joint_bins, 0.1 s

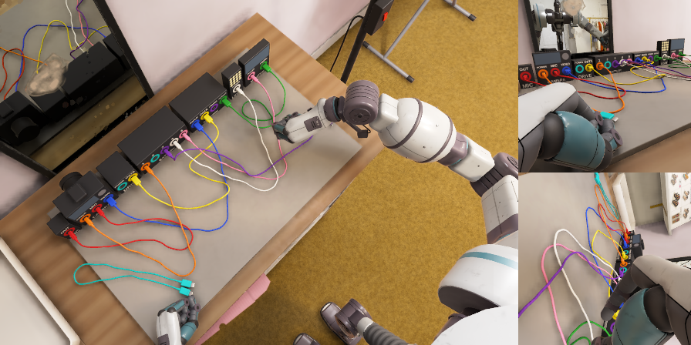R joints 29 49 -6 120 68 -57 -70, 660 -302 113, 66 -6 -75, 13 99 3, 13, tips 21 35 153, 23 82 155, 9 54 93. L joints 2 14 19 126 65 -64 -14, 484 239 -6, 14 -56 -82, -94 18 -29, 0, tips 47 -80 126, 29 -55 79, 8 -50 80. Torso joints 482. Base. Camera 374 84 1095, 22 -22 -95, -70 -71 0

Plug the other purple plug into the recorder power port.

111 132 141 127 138 135 114 27 128 128 128 128 128 128 128 128 128 128 128 128 127 128 128 128 0 128 128 128 128 128 128 128 128 128 129 128 128 128
